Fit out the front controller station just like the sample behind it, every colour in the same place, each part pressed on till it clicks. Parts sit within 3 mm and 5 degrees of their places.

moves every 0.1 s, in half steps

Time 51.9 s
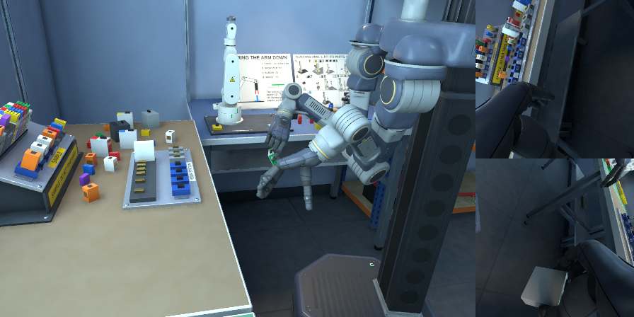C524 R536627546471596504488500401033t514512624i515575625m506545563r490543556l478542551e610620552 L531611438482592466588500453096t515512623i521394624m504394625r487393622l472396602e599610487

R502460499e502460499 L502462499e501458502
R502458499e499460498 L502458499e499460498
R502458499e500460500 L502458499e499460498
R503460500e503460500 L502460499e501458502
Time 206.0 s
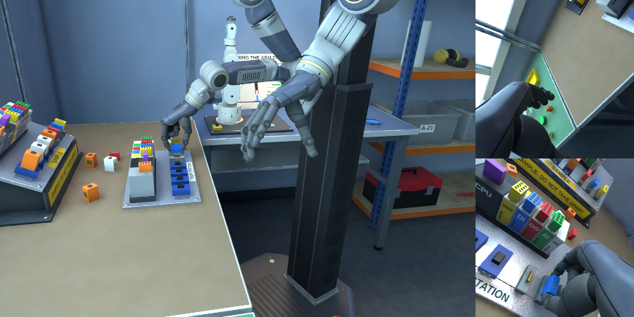C524 R456601493498600500402498481011t515528624i515564625m506545563r490542556l478542551e548554541 L519561393507592462598500519096t515512623i521394624m504394625r487393622l472396602e540556475

R502516502
R500506500t502527490i504475490r500501500
R500504500t500509498i501491498
R500502502t500499500i500501500r500499500
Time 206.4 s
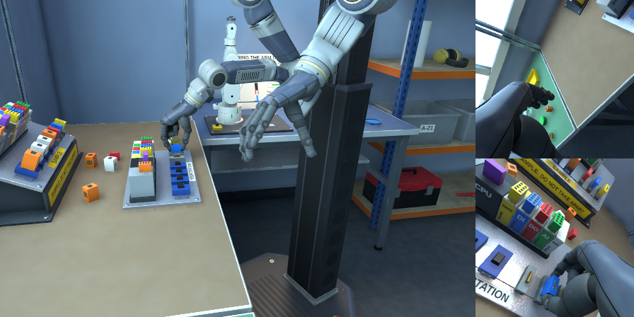C524 R456600493500600500402500481013t515526624i515564625m506544563r490543556l478542551e547554541 L518562392507592462598500519096t515512623i521394624m504394625r487393622l472396602e540557475

Rt500498500i500502500r500499500
Rt500498500i500503500
Rt500497500i500504500
R500494500t500493500i500508500m500499505r500498502l501498502
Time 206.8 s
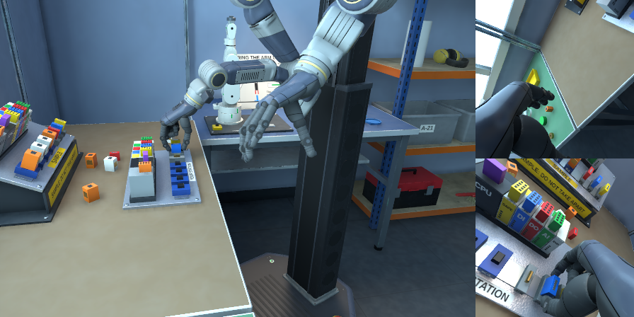C524 R456601493500600500402500481017t515524624i515567625m506545563r490542557l478542551e547554541 L518561392507592462598500519096t515512623i521394624m504394625r487393622l472396602e540557475

R500468500t500495500i500506500m500500506r500499506l501497503
R492444500t500497500m500500507l500498505
R456450499500498500500m500500506r500500504
R418470498500496500500t500501500m500499505r500500502l500500502
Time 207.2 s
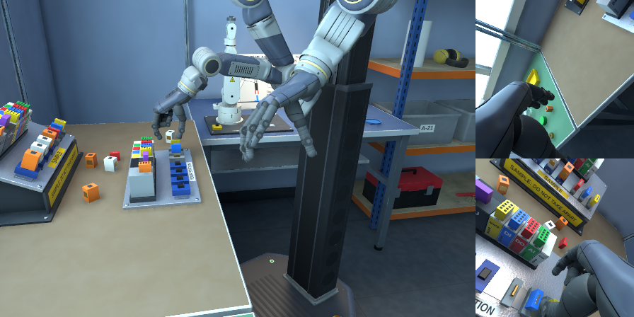C524 R449591493499600500402499480025t515519624i515573625m506544572r490540563l478539556e542558539 L519561392507592462598500519096t515512623i521394624m504394625r487393622l472396602e540556475

R398486496500496500500r500500502l501500502
R394496496500496498500r500500502
R396502496500494500500r500500502l500500502
R400506498r500500502l500500502
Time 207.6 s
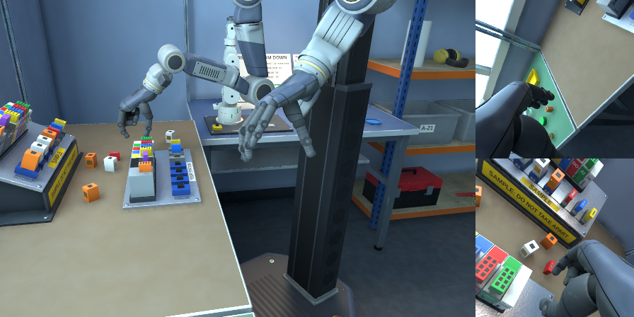C524 R425591492500600501403500477023t515520624i515574625m506543574r490540565l479539558e517567534 L518561392507592462598500519096t515512623i521394624m504394625r487393622l472396602e540556475

R414514498500496502500
R430524499
R454536499498498500500
R478542500
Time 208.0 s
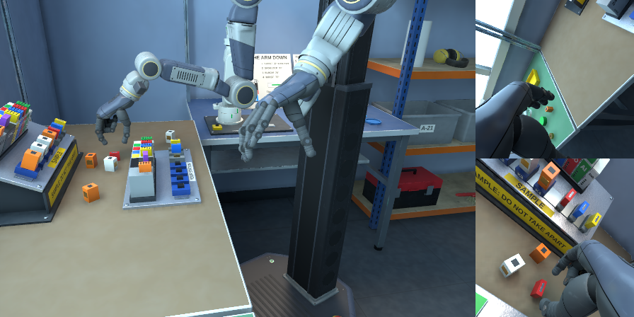C524 R411597491501600500403501475023t515520624i515574625m506543574r490540566l479539559e503568532 L518561392507592462598500519096t515512623i521394624m504394625r487393622l472396602e540556475

R494528500
R502508500500500502500
hold
hold
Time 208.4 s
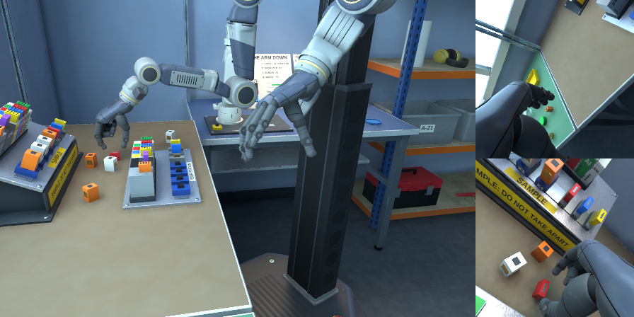C524 R411600492500600500403500475023t515520624i515574625m506543574r490540566l479539559e503568532 L518561393507592462598500519096t515512623i521394624m504394625r487393622l472396602e540556475

R502514500
R502528500t500504500i500497500
R502530500t500505500
R502526500i500497500
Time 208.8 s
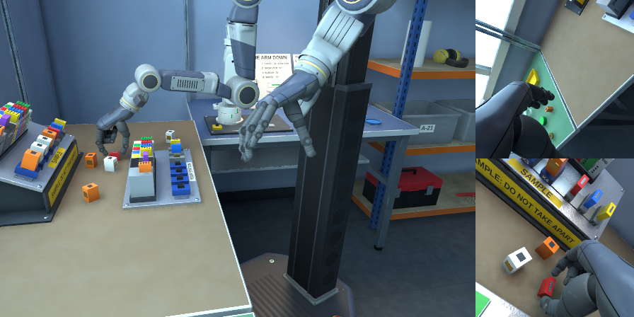C524 R411605491500600500403500474018t515524624i515571625m506543574r490540566l479539559e505568532 L518561392507592462598500519096t515512623i521394624m504394625r487393622l472396602e540556475

Rt500504500i500497500
R502504502t500504500i500497500
Ri500497500
Rt500504500i500497500
R502498500t500499500i500497500
